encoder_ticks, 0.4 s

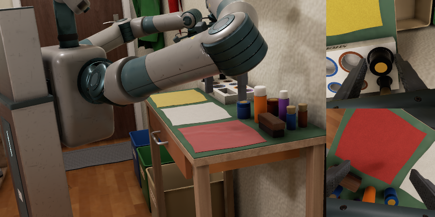R joints 154 74 -122 133 -59 101 -123, 353 -386 898, 0 0 -100, 0 100 0, 128. L joints 103 25 -90 93 93 -87 47, 670 73 830, 19 -8 -98, 36 93 0, 60. Torso joints 442. Base. Camera -380 -1206 1176, 51 81 -27, 83 -55 -9
3797,2893,654,3562,1381,3197,650,128,3221,2335,1026,3101,3109,1061,2578,60,442,0,0,2048

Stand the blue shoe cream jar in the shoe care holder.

3790,2882,655,3562,1371,3181,670,121,3230,2334,1032,3095,3118,1052,2574,60,442,0,0,2048
